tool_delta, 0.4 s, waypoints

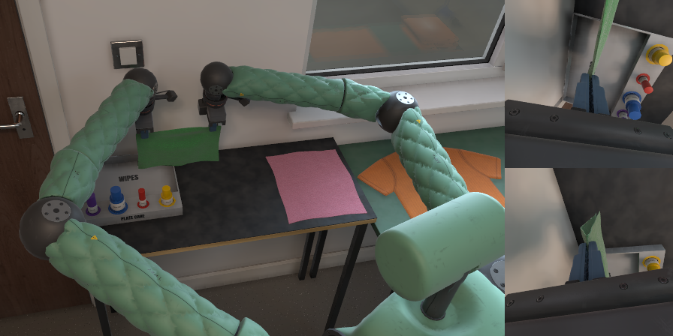R -53 986 1232, -5 97 24, 23 25 -94, 2. L -248 987 1185, -5 97 24, 23 25 -94, 3. Base. Camera 1188, 5 68 73, 100 -7 0

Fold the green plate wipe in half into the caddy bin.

R404461512517500500499 L404460512517500500502 B500500500
